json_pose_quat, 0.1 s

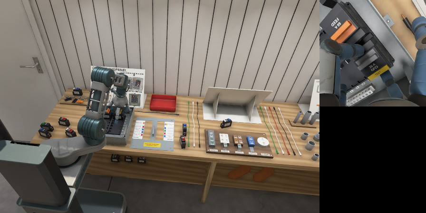R 524 -151 869, 1 21 -98, 12 -97 -21, 48, tips 0 -35 156, 97 0 155, 0 32 156, -97 0 156. Base. Camera -621 -589 1939, 76 9 -65, 13 -99 1
{"arm": {"position": [0.524, -0.151, 0.869], "rotation": [0.104, -0.993, -0.059, -0.011], "gripper": 0.048, "thumb": [0.000, -0.035, 0.156], "index": [0.097, 0.000, 0.155], "middle": [0.000, 0.032, 0.156], "ring": [-0.097, 0.000, 0.156]}, "base": [0.000, 0.000, 0.000]}

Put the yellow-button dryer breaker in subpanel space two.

{"arm": {"position": [0.524, -0.151, 0.860], "rotation": [0.103, -0.993, -0.059, -0.010], "gripper": 0.033, "thumb": [0.000, -0.017, 0.150], "middle": [0.000, 0.009, 0.146], "ring": [-0.098, 0.000, 0.156]}}
